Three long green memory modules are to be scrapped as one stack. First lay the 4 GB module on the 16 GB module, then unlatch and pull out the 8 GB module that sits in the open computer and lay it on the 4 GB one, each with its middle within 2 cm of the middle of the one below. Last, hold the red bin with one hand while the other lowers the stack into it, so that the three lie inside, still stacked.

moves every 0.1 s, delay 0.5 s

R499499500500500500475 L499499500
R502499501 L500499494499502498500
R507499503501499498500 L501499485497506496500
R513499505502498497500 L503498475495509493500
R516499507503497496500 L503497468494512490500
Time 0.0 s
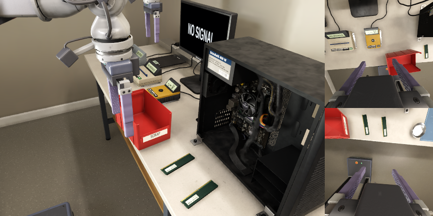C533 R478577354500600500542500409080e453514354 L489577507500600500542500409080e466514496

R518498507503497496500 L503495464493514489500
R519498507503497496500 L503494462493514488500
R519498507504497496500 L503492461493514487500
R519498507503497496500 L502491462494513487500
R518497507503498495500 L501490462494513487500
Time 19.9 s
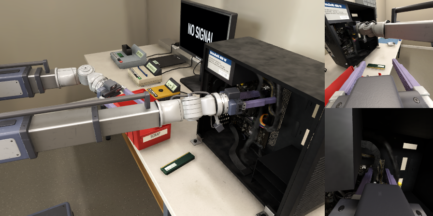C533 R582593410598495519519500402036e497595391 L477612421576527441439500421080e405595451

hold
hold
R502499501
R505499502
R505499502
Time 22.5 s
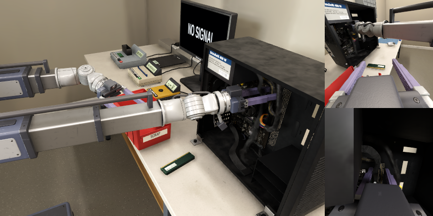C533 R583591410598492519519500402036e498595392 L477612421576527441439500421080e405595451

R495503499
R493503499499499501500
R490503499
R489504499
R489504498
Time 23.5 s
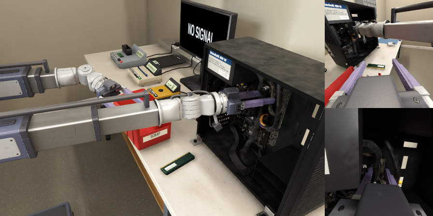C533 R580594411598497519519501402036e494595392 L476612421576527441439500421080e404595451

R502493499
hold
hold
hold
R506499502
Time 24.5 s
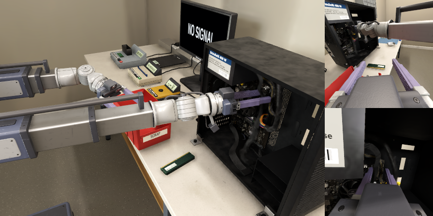C533 R579592410598494519519500402036e493595391 L477612421576527441439500421080e405595451

hold
hold
hold
hold
R499504500
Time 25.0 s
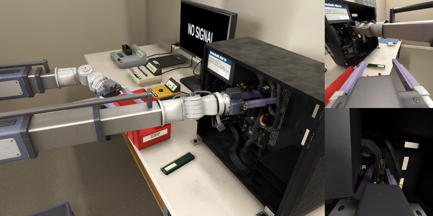C533 R583593411598498519519500402036e498595392 L476612421576527441439500421080e405595451

R498504500
R496504500
R493504499
R490504499
R491503498
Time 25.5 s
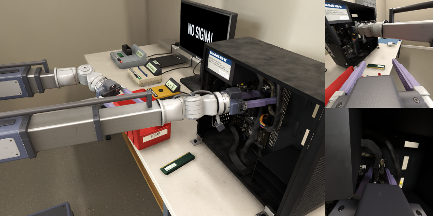C533 R583593411598497518518501402036e498595392 L476612421576527441439500421080e405595451

R493502499499499501500
R493500498
R492499498500500500500
R493496498500500499500
R496493499500500497500
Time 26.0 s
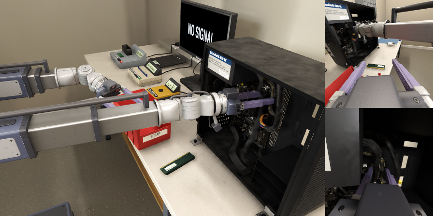C533 R579594410598498519519500402036e494595392 L477612421576527441439500421080e404595451

R500491499500500496500
R501493499
hold
hold
hold
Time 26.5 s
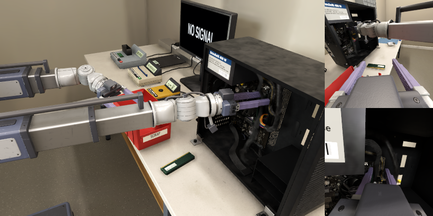C533 R577593410598497519519500402036e491595391 L477612421576527441439500421080e405595451

R505496502501500499500
R511493502501500497500
R514493503
R514495502500500498500
R512497502
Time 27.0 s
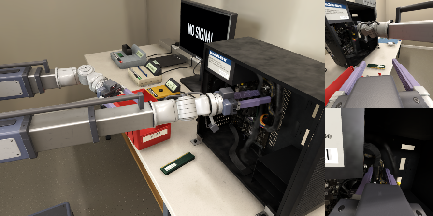C533 R577592409598494519519500402036e492595390 L477612421576527441439500421080e405595451

R510499502
R505502501500500501500
R500504500500500502500
R500507500499500503500
R500508500499500503500
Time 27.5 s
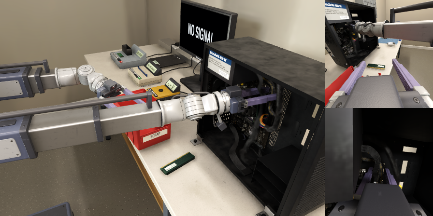C533 R584590410598491519519500402036e499595392 L477612421576527441439500421080e405595451

R501505501499500502500
R500502501
R497500500
R491499499
R483497497500500499500
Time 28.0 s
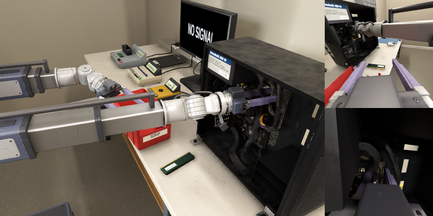C533 R584592410598495519519500402035e499595391 L476612421576527441439500421080e405595451

R480496497
R486497498
hold
hold
hold
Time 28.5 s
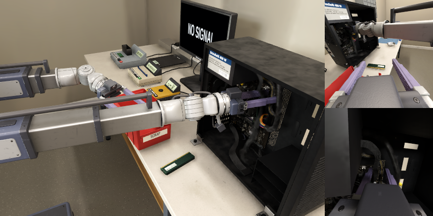C533 R581592410598495519519500402036e495595391 L477612421576527441439500421080e405595451

R491502500500500501478
R483506500499500503500
R485509500499501505500
R492511502499501506500
R496512503499500506500
R497512504499500506500
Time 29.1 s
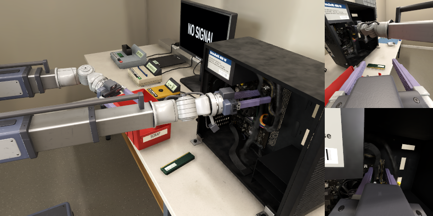C533 R577592409598495519519500402036e491595390 L477612421576527441439500421080e405595451

R497513504498500506500
R497513506498499506500
R497509506499496504500
R499503504500495502500
R500500501500495500500
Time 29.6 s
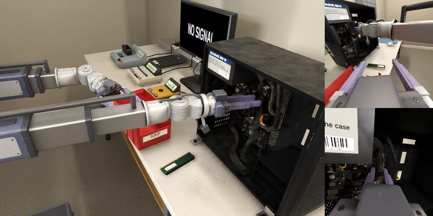C533 R572598410598503519519500402014e486595391 L477612421576527441439500421080e405595451

R500499500500495500500
R499499500500495500500
R499499501500495500500
R500499501500495500500
R500499501500495500500
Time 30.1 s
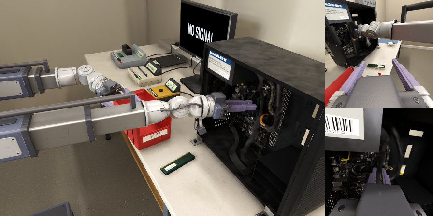C533 R571602412597511523523500403014e487595390 L477612421576527441439500421080e405595451

R502499502500496500500
R505499504
R507499504
R507499503
R507499502
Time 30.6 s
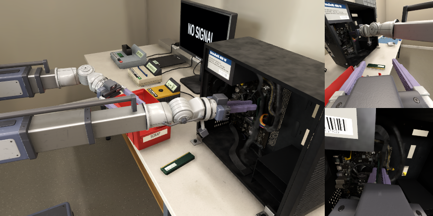C533 R571602413594511532532500405014e488595386 L477612421576527441439500421080e405595451

R506499502
R504499502
hold
hold
R501499501500500500486
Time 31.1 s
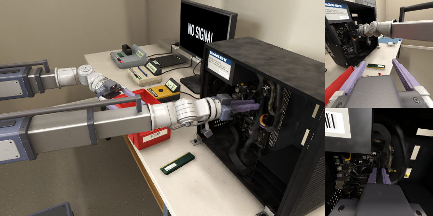C533 R574602414594511533533500406014e492595387 L477612421576527441439500421080e405595451

hold
hold
hold
hold
hold
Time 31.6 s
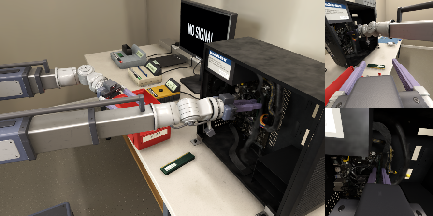C533 R575602414594511533533500406014e493595387 L477612421576527441439500421080e405595451

R500496500500500499500
R499494500500500497500
R499491500501500496500
R498488500502500496500
R497488500501500496500
R498491500501500496500
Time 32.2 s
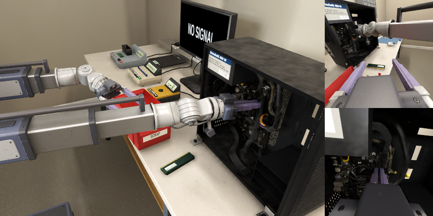C533 R575602414594511533534500406005e493595387 L477612421576527441439500421080e405595451

R498492500501500497500
R497493500501500497500
R496493500
R496494500500500498500
R495495500501500498500
